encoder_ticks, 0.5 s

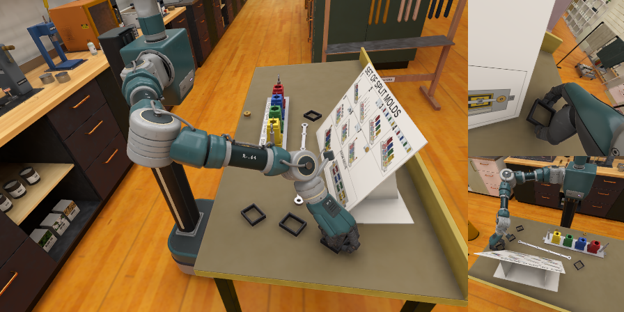R joints 96 60 -121 83 55 -49 78, 621 -411 864, 0 0 -100, 83 -55 0, 44, tips 15 18 124, 23 77 125, 7 77 125, -10 40 63, -21 39 56. Torso joints 689. Base. Camera 551 -836 1481, -27 73 -62, 96 23 -14
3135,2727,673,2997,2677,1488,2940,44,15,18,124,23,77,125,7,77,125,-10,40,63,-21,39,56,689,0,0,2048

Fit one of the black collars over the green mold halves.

3165,2743,686,3017,2694,1456,2911,29,16,34,121,22,68,124,6,69,124,-9,41,57,-21,40,52,689,0,0,2048
